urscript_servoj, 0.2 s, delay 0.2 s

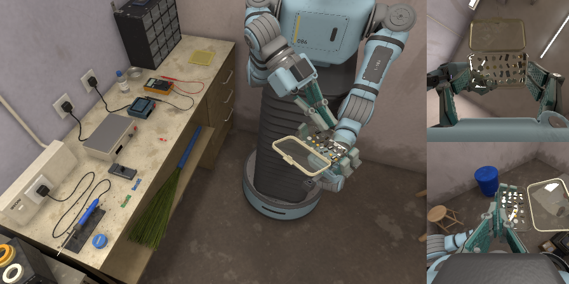R joints 73 -17 79 34 -107 -16, 538 63 462, 39 73 -57, 85 -52 -9, 2. L joints 50 -9 33 -19 80 24, 573 75 441, 26 -26 93, 53 85 8, 104. Torso joints 359. Camera 988 16 902, -57 -28 -77, -36 93 -6
servoj([1.2804, -0.3005, 1.3813, 0.5939, -1.8640, -0.2873]) # right
rq_move(251) # right
servoj([0.8774, -0.1537, 0.5676, -0.3250, 1.3885, 0.4180]) # left
rq_move(34) # left
set_torso([0.359])

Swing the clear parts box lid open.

servoj([1.2805, -0.3002, 1.3815, 0.5962, -1.8637, -0.2929]) # right
rq_move(254) # right
servoj([0.8647, -0.1526, 0.5915, -0.3307, 1.3704, 0.4250]) # left
rq_move(3) # left
